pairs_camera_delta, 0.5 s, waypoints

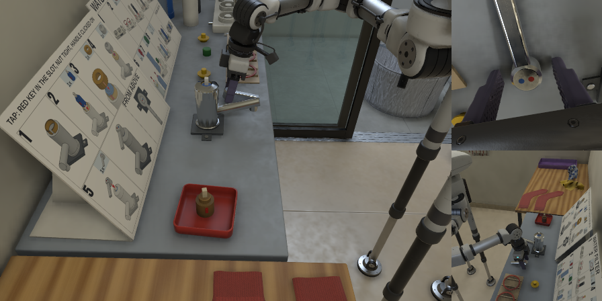R 10 -161 1028, -22 74 64, -2 65 -76, 56. Camera 575, 1 -75 -66

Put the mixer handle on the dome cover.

position x=-1 y=+3 z=+2 rotation rx=+0.0 ry=-0.4 rz=-0.3 grip=-38
